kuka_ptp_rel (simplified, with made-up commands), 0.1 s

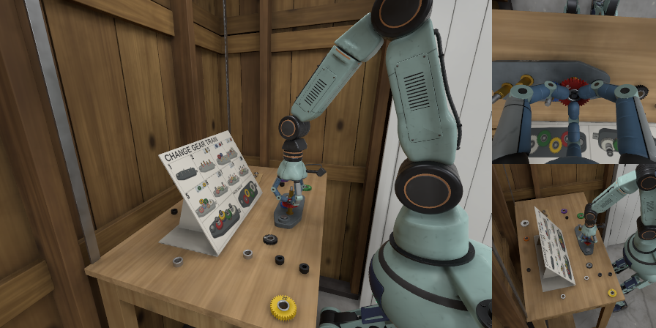R joints 17 -1 134 7 37 -84, 289 -87 57, 1 1 -100, 47 88 1, 18, tips 0 -17 132, 15 7 132, -16 9 132. Torso joints 155. Base. Camera 188 618 404, 33 -90 -29, -94 -34 -2

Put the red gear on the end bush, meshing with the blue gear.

PTP_REL {A1 -0.06, A2 0.42, A3 0.16, A4 0.08, A5 -0.59, A6 -0.04}
GRIP(3.3)
SET_index({index_x -0.2, index_y 1.1, index_z 0.9})
